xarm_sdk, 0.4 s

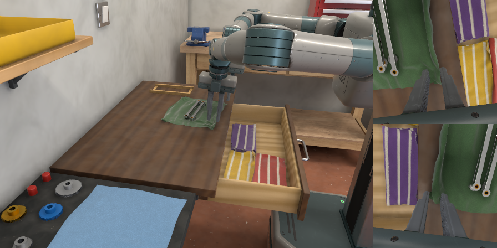R 557 -54 847, 6 6 -100, 99 -10 6, 23. L 576 159 847, 6 -6 -100, -100 6 -6, 22. Base. Camera 461 1190 1333, 19 -88 -45, -98 -21 1
right.set_servo_cartesian([557.4, -53.8, 847.0, 176.8, -3.8, 84.7])
right.set_gripper_position(150)
left.set_servo_cartesian([575.9, 159.1, 847.1, -176.5, -3.1, -93.8])
left.set_gripper_position(149)
base.move(0.0, 0.0, 0.0)

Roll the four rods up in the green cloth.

right.set_servo_cartesian([556.8, -43.9, 823.9, 177.6, -4.8, 85.7])
left.set_servo_cartesian([573.3, 157.7, 824.6, -177.3, -3.7, -93.7])
base.move(0.0, -0.1, 0.0)
